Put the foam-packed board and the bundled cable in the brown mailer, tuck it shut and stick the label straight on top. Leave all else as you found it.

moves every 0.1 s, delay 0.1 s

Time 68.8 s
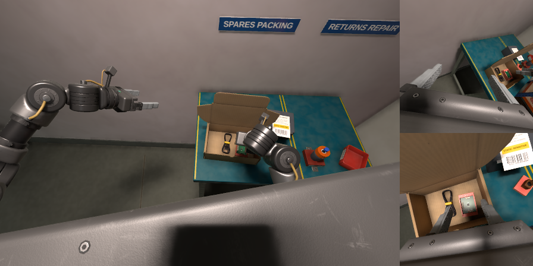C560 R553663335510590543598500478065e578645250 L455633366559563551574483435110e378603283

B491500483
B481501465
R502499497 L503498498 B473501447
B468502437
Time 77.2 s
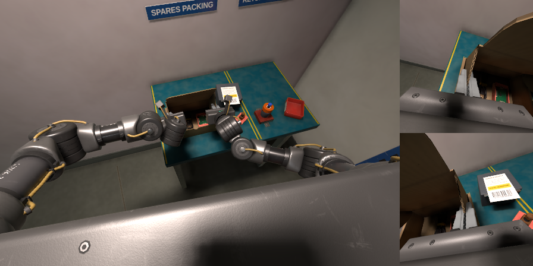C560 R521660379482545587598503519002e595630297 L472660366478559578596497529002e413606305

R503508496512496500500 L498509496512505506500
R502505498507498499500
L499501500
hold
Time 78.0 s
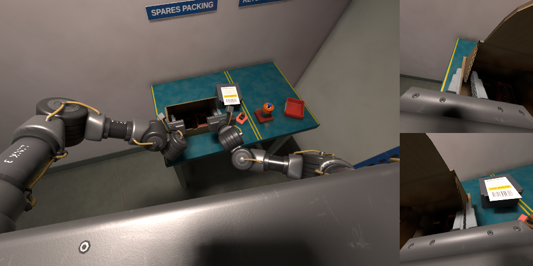C560 R522663378478533592597500523002e596632293 L471663365479546586597500524022e419594315

R500500500501500500500 L505481470500501501530
R500501499502500501500 L498474469499504503500
R500501499504500501500 L487470478499508505500
R500503499504500501500 L476467487497513507500e459473499
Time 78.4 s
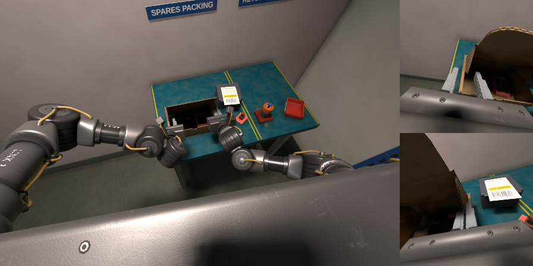C560 R521663378478531592597500523002e596632293 L471656355481547586598503520045e414596312

R500503500503500501500 L471466492496516509500
R500503499503500501500 L471465495496517511500
R500503499504500501500 L476467497496517511500
R500503499504500501500 L481470499496517511500
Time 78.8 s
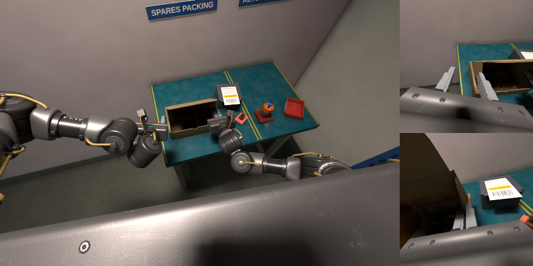C560 R522665377478526594597500523002e595633292 L460642352494550587599516498052e397584311

R500503499504500501500 L486474500496517510500
L491477501496517510500e471480484
L496480503495517510500e472503476
L499484504495516511500e482507485
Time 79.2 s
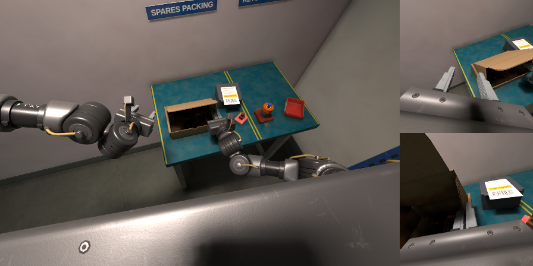C560 R521665377477522595597500523002e593634291 L455631352507555583592529473052e384570307

L504484506496516511500e495488500
R501500499 L511488507496516510500e501479508
L516491509496517510500
L520494511495517510500
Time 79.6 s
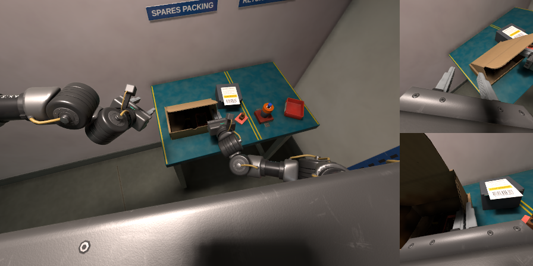C560 R522665377477522595597499523002e594634291 L458626354517561577577540451052e380568305

L523496512495517510500
L529499513496517510500
L534502515496517511500
L539505516496517511500
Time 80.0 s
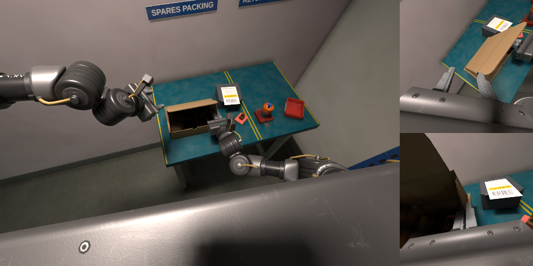C560 R522665377477522595597499523002e594634291 L468625359526569568556546432052e386562310

L543507518495516510500
L547510519495516510500e546493524
L548512518496516509500e548495521
L538511510497512507500
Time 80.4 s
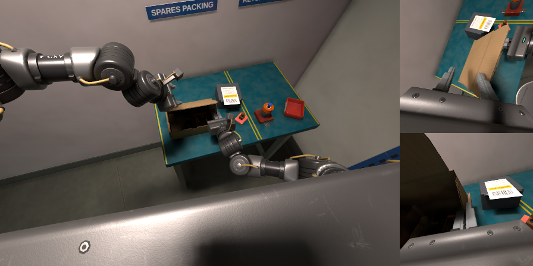C560 R522665377477522595597499523002e594634291 L486628367529577556532548418052e403559320

L526509501498508504500
L514509492
L506512486
L503515485
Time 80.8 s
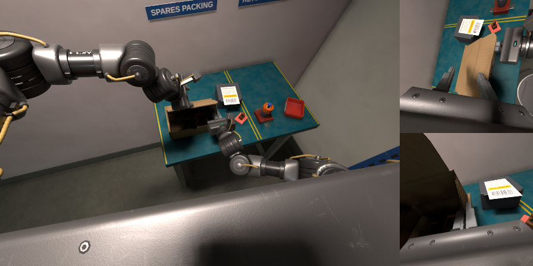C560 R522665377477522595597500523002e594634291 L496632367530580552521547414052e414559324

L503519487499500500500
L502522492
L501524497
L499525502499500500500
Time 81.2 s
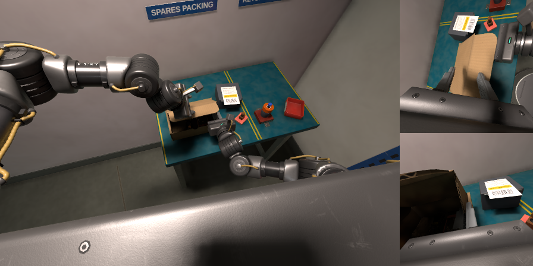C560 R522666377477521595597500523002e594634290 L497639363530580551521547414052e415564323

L497523506
L496521511
L495519514499500500475
L495518515
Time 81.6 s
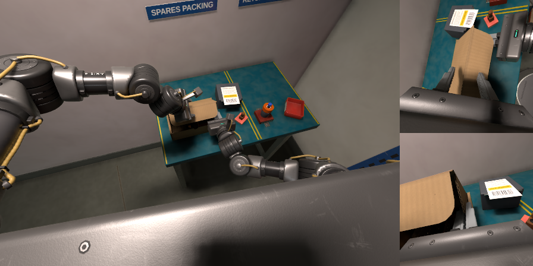C560 R522665377477522595597499523002e594634291 L496647365531581550521546414052e415570323

L494515515
L495509510
L497506504
hold
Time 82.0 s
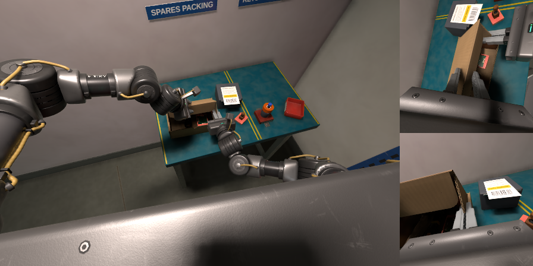C560 R522666377479523595597498522002e593634291 L495651369531581550520545413029e415572322

hold
L498504500500499500500
hold
hold
R499499499500499502510
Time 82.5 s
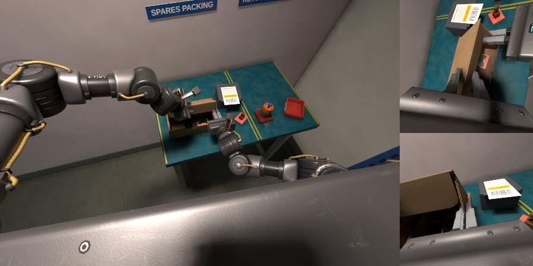C560 R522666377479523595598498522002e593634291 L495651370531581550521546414028e415573322

hold
hold
R499499499
R501500496
R505495479500500500500
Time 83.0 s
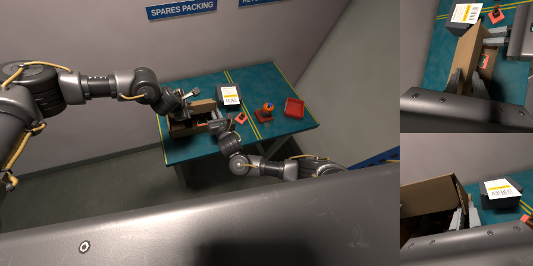C560 R522665377478522595597500523012e593634291 L495652370531581550521546414029e415573322

R509490460499501500500 L499503501501500501500
R512488455499503502500e513504475 L499507498507500502500
R514491462498504505500 L500513494514500503500
R517497478497506510500 L501518492518499504500
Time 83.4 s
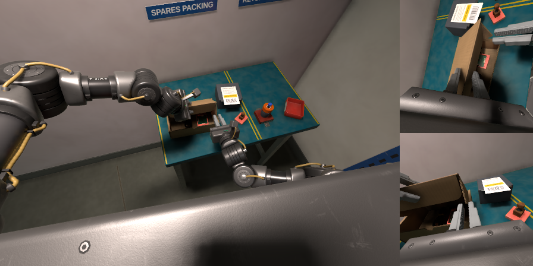C560 R525662364479523595598501521012e598636284 L495652370530579553520549415028e415574322

R519503492497507515500 L501519492517499504504
R520506501497507518500 L501520491514499503500
R519507504496507518500 L501520491509500502510
R517506505495508518500 L501516492499500500500
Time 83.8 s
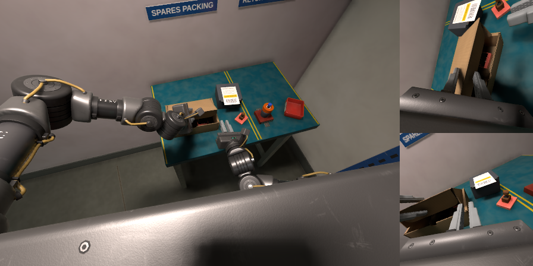C560 R532662358483523596597520512012e602636278 L496659366527566570518568429034e417582320

R515505505496508518500 L500511493488500497511
R514504506496508518500 L500506492482500496500
R513504507496507518500 L500504492480500496512
R512504508496507518500 L502504491480500496500
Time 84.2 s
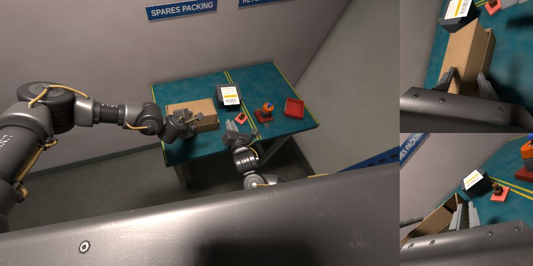C560 R539664360487525596589545500012e605635276 L497664363528573562519560422055e416584318

R512504509496508518540e504498503 L502503492482499496500
R510503510496508518540 L502509492488499498500
R508502511495508518540 L501515494
R506502511495507518530 L500520495
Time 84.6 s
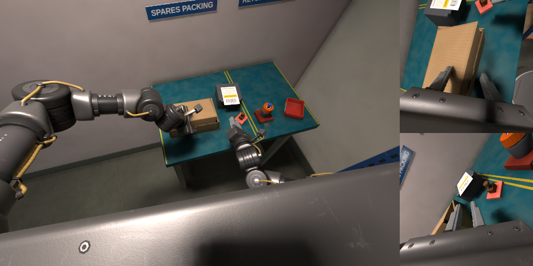C560 R543666364491527596574566488029e606634276 L497666359532584544522539411067e416584319

R505501512496507518500 L500519497
R504501513496507518500 L500514499
R503501514496508518500 L500509500
R502501515496508518500 L500505500
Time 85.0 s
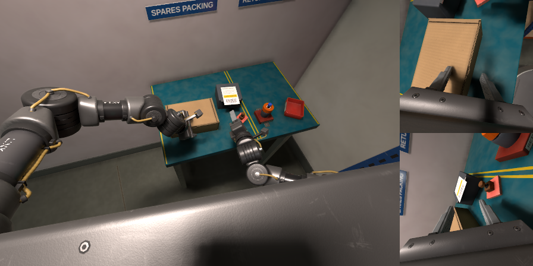C560 R546666369493531595553582477059e606634277 L497673358532584544522538410067e418588317

R500500516496507518500 L500501501
R499499516495507518500 L498488503
R498499517495507518500 L495474507498500499500
R497499518496507518500 L491472511496498496500
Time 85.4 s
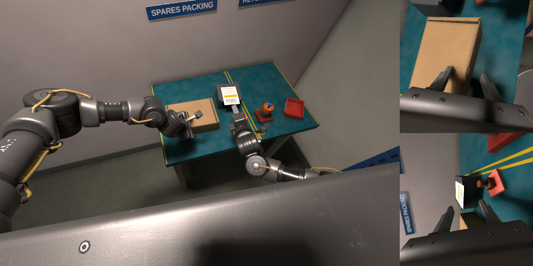C560 R546667375495535594527591468059e604634280 L497672358531584544522538410067e417587317

R496499518496507516500 L488481512494495493500
R497499512497505510500 L482487515491493490500
R498499505499502504500 L479488520490492489500
L476487523489491488500
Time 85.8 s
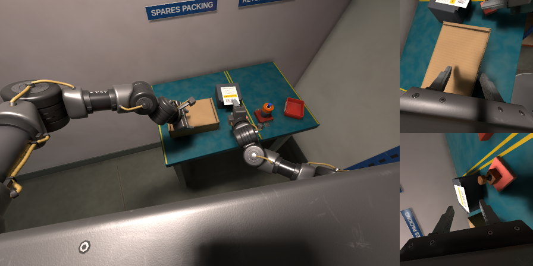C560 R545666382495538592504592462059e601635282 L493663363537585539530529409067e411582318

L477487522489491488500
L476487522489491488500
L478489521490492489500
L485493514494494493500
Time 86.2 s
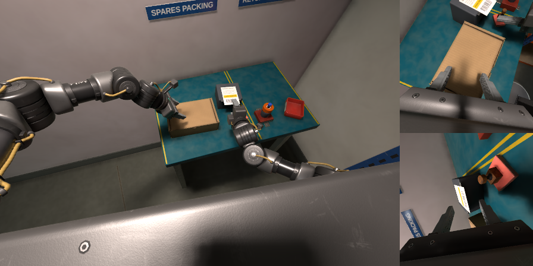C560 R545666382495538592503592462059e601635282 L483658372546583531545508411067e404580316

hold
hold
hold
hold
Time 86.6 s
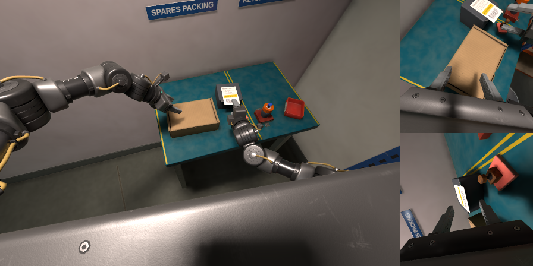C560 R545666382495538592504592462059e601635282 L479656376550582528549500413067e402579315

R499499510
R499499521
R499499527
R499500525
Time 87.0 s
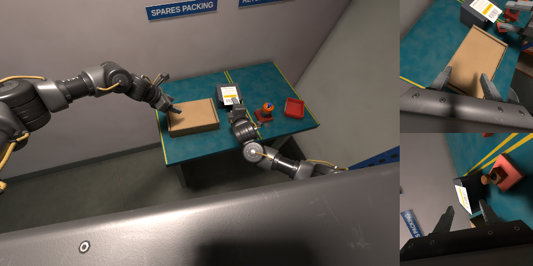C560 R545666386495538592504592462059e600634285 L479656376550582529549500413067e402579315

R499500515e498495512
Re501497507
hold
R500499499499500500460
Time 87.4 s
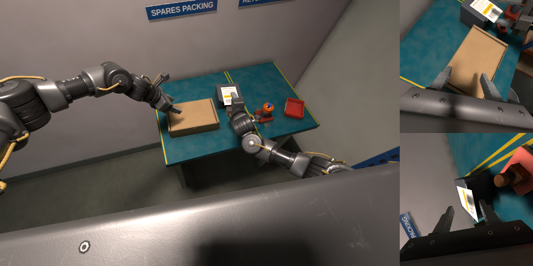C560 R544666393495538592504592462059e599633290 L479656376550582529549500413067e402579315

R500499500499500500460
R500500500500500500460
R500500500500500500460
R499500500500500500461
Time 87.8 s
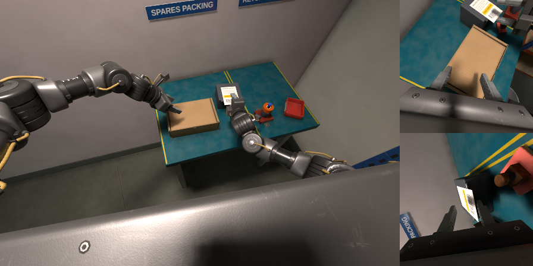C560 R544666393495539592503592461039e599632290 L479656376550582529549500413067e402579315

hold
R500500500
hold
R500498500
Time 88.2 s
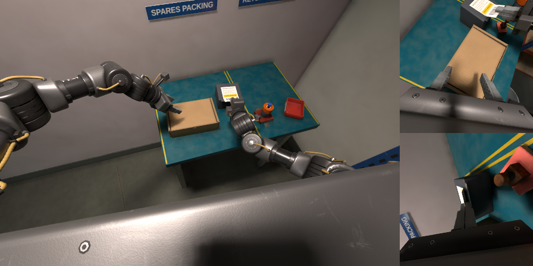C560 R544666393495539592504592461000e599633290 L479656376550582529549500413067e402579315

R500491502
R500483503
R500477502501500500500
R500474498502500500500
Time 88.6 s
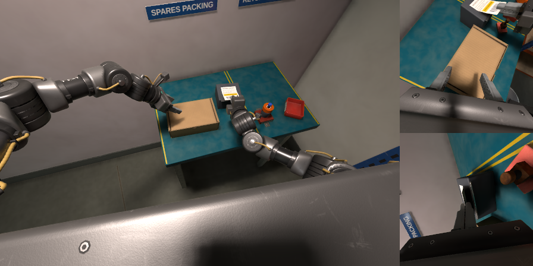C560 R544662393495539592503592461000e599632291 L479656376550582529549500413067e402579315

R501467493505500501500
R501463490507500501500
R501474491
R500490496502500500500
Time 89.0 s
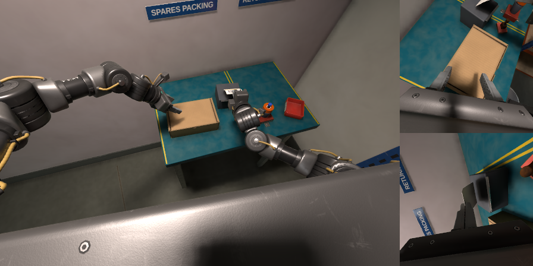C560 R544650391495534594503594466000e602631290 L479656376550582529549500413067e402579315

hold
hold
hold
R482502491501499500500 L500499500500500500460
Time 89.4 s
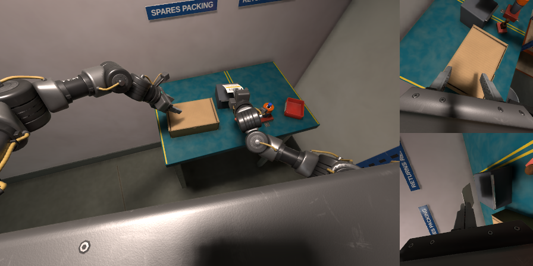C560 R544647390495532595503595468000e602631290 L479656376550582529549500413067e402579315

R463505481502497500500 L500499500500500500460
R452506476503496500500 L499500500500500500460
R453506477503497500500 L499500499500500500460
R453506477502497501500 L500500499500500500466
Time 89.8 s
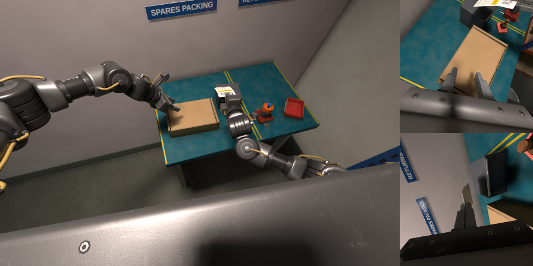C560 R533649385492530595504595470000e593635288 L479656376550582529549500413034e402579315

R454506477502497501500e464510491
R454506477502497500500e464508492
R454506478502497500500 L500500500
R455507479502497500500
